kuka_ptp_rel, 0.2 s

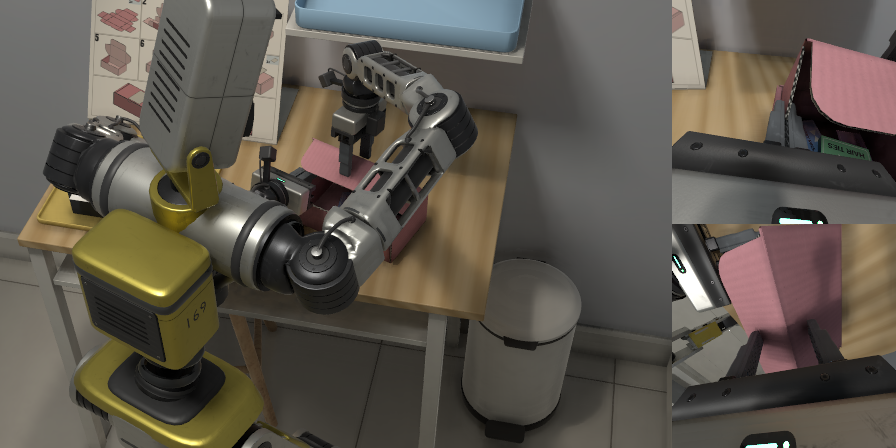R joints 105 8 -114 74 117 -78 -31, 471 -16 170, -12 0 -99, 99 -1 -12, 58. L joints 49 33 -95 116 -28 -86 96, 469 83 97, 96 -1 -27, -1 -100 -1, 2. Torso joints 375. Base. Camera -767 -771 1457, 59 38 -71, 53 -85 -1

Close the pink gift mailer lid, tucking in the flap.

R: PTP_REL {A1 1.03, A2 -0.09, A3 -2.17, A4 1.81, A5 -1.13, A6 3.53, A7 1.59}
R: GRIP(41.4)
L: PTP_REL {A1 -0.05, A2 0.00, A3 -0.03, A4 -0.06, A5 -0.08, A6 0.03, A7 0.05}
L: GRIP(0.0)
